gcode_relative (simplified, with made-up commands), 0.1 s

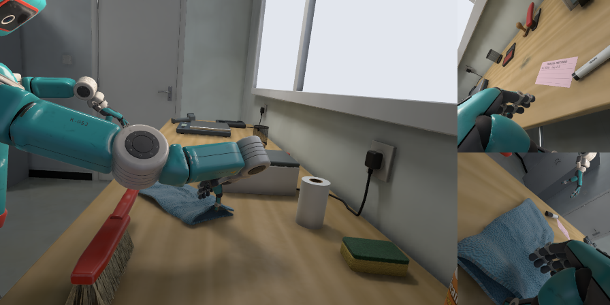R 387 -285 36, 3 16 -99, 15 98 16, 43, tips 10 4 82, 14 57 83, 3 57 83, -8 58 80, -18 59 72. L 439 189 103, 6 -1 -100, -97 25 -6, 63, tips 10 8 81, 14 -68 82, 3 -70 83, -9 -70 81, -18 -67 68. Camera -61 -677 287, 77 60 -22, 63 -77 9

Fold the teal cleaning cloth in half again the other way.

T1 G91 G1 X-0.7 Y-0.9 Z-1.9 A0.2 B-0.1 C-0.2 S40.1
T1 M100 (thumb) 0.0 3.3 0.0
T1 M100 (index) 0.0 -1.8 0.0
T1 M100 (middle) -0.2 -1.3 -0.6
T1 M100 (ring) 0.0 -3.6 0.0
T1 M100 (little) 0.3 -2.5 0.1
